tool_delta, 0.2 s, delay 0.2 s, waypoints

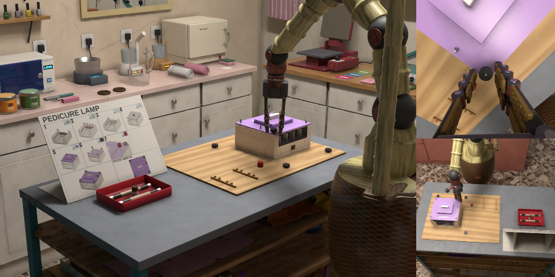R 248 706 2266, 0 100 1, 99 0 -11, 35. Base. Camera 844, 0 31 95, 100 0 0

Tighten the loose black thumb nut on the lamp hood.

R500500500500501487483 B501501500
